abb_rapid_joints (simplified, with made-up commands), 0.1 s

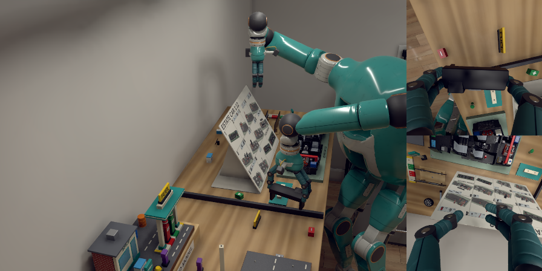R joints 112 90 -53 113 119 -113 -2, 386 -292 1130, 0 -1 -100, 51 86 -1, 40, tips 0 -29 145, 12 28 147, -12 28 147. L joints 122 54 -102 89 -71 72 -7, 546 140 916, 0 0 -100, 47 -88 0, 105, tips 0 63 146, 12 -60 147, -12 -59 147. Torso joints 428. Base. Camera 1229 1018 1688, -37 -81 -46, -90 44 -6
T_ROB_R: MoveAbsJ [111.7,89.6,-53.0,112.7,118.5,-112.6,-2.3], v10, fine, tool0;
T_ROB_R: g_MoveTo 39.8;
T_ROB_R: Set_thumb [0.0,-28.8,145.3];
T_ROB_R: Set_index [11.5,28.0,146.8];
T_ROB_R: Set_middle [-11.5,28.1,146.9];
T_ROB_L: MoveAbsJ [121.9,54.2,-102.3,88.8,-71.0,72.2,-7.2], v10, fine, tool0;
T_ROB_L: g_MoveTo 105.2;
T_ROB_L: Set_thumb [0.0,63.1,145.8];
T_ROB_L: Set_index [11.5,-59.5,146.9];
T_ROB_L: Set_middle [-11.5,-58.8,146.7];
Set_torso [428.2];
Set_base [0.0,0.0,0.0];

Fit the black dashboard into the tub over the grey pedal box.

T_ROB_R: MoveAbsJ [111.7,89.7,-52.9,112.7,118.5,-112.6,-2.2], v10, fine, tool0;
T_ROB_R: g_MoveTo 39.5;
T_ROB_R: Set_thumb [0.0,-28.4,145.2];
T_ROB_R: Set_index [11.5,28.1,146.8];
T_ROB_R: Set_middle [-11.5,28.2,146.9];
T_ROB_L: MoveAbsJ [125.2,52.5,-101.6,98.4,-71.5,71.1,7.3], v400, fine, tool0;
T_ROB_L: g_MoveTo 90.2;
T_ROB_L: Set_thumb [0.0,32.2,146.3];
T_ROB_L: Set_index [11.5,-35.3,147.5];
T_ROB_L: Set_middle [-11.5,-33.5,146.9];
Set_base [0.2,0.2,0.0];
